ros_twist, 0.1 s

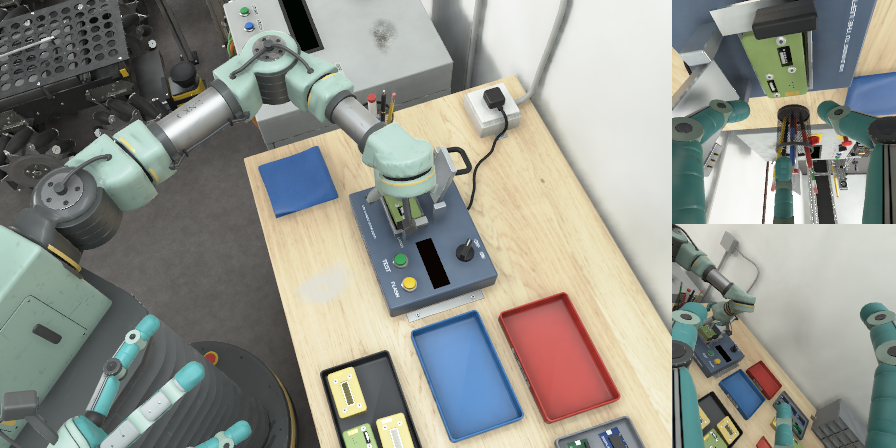R 398 90 1419, 29 95 -9, 95 -27 16, 142, tips 0 -82 147, 71 41 147, -71 41 147. L 373 585 1040, -26 40 -88, -46 -85 -25, 70, tips 0 43 147, 37 -22 147, -37 -22 147. Camera 632 74 1962, -30 36 -88, 87 47 -11

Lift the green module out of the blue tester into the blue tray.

right_twist: {linear: {x: 0.000, y: 0.000, z: 0.000}, angular: {x: 0.00, y: 0.00, z: 0.00}}
right_gripper: {position: 0.142}
right_thumb: {thumb_x: 0.000, thumb_y: 0.000, thumb_z: 0.000}
right_index: {index_x: 0.000, index_y: 0.000, index_z: 0.000}
right_middle: {middle_x: 0.000, middle_y: 0.000, middle_z: 0.000}
left_twist: {linear: {x: -0.004, y: 0.003, z: -0.045}, angular: {x: 0.03, y: 0.03, z: 0.04}}
left_gripper: {position: 0.070}
left_thumb: {thumb_x: 0.000, thumb_y: 0.000, thumb_z: 0.000}
left_index: {index_x: 0.000, index_y: 0.000, index_z: 0.000}
left_middle: {middle_x: 0.000, middle_y: 0.000, middle_z: 0.000}
